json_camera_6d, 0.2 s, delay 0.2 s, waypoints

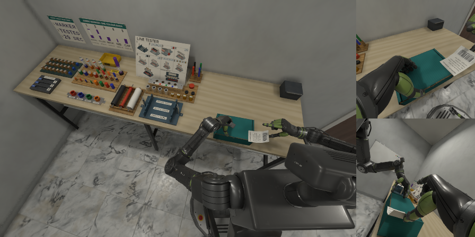R 497 67 885, -79 14 60, -54 -61 -58, 72, tips 16 -12 123, 15 106 124, 6 44 75, -10 40 66, -21 39 59. L 308 63 962, 50 59 64, -36 81 -47, 68, tips 15 -6 125, 21 -88 126, 4 -88 126, -13 -89 122, -27 -90 109. Base. Camera 1783, -2 -49 -87
{"right": {"position": [0.497, 0.067, 0.885], "rotation": [-0.288, 0.778, -0.558, -0.542, -0.613, -0.575], "gripper": 0.072, "thumb": [0.016, -0.012, 0.123], "index": [0.015, 0.106, 0.124], "middle": [0.006, 0.044, 0.075], "ring": [-0.010, 0.040, 0.066], "little": [-0.021, 0.039, 0.059]}, "left": {"position": [0.308, 0.063, 0.962], "rotation": [0.789, -0.001, -0.615, -0.364, 0.806, -0.467], "gripper": 0.068, "thumb": [0.015, -0.006, 0.125], "index": [0.021, -0.088, 0.126], "middle": [0.004, -0.088, 0.126], "ring": [-0.013, -0.089, 0.122], "little": [-0.027, -0.090, 0.109]}, "base": [0.000, 0.000, 0.000]}

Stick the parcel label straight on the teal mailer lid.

{"right": {"position": [0.498, 0.067, 0.885], "rotation": [-0.288, 0.777, -0.560, -0.537, -0.616, -0.577], "gripper": 0.069, "thumb": [0.017, -0.009, 0.123], "index": [0.015, 0.105, 0.124], "middle": [0.006, 0.044, 0.075], "ring": [-0.010, 0.040, 0.065], "little": [-0.021, 0.039, 0.059]}, "left": {"position": [0.302, 0.091, 0.960], "rotation": [0.792, -0.005, -0.610, -0.353, 0.812, -0.465], "gripper": 0.068, "thumb": [0.015, -0.006, 0.125], "index": [0.022, -0.088, 0.126], "middle": [0.004, -0.088, 0.125], "ring": [-0.012, -0.088, 0.121], "little": [-0.027, -0.091, 0.109]}, "base": [0.000, 0.000, 0.000]}
